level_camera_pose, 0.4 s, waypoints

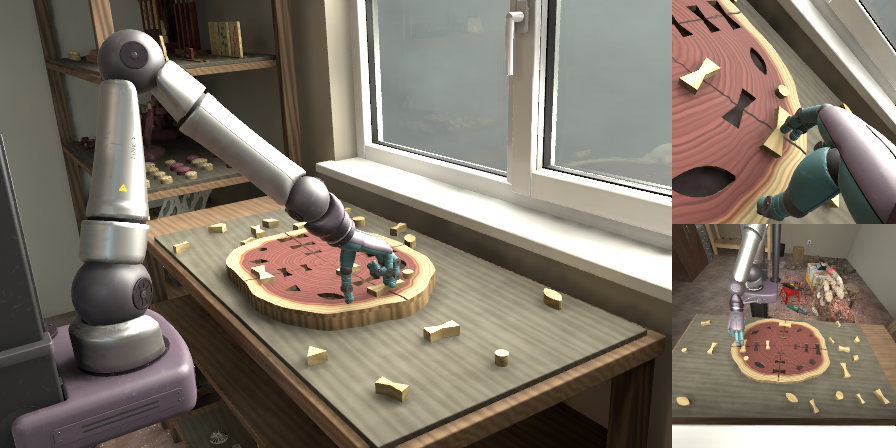R 30 513 1153, 7 100 -2, 82 -5 57, 80, tips 15 0 124, 24 95 125, 6 94 125, -10 41 66, -21 40 59. Base. Camera 582, -2 31 95, 100 6 0
R508628538507600498582495557080t500500500i500500500m500500500r500500500l500500500 B500500500

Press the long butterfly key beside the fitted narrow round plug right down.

R507628538504600494582500557055t500513500i500487500m500488500r500500499
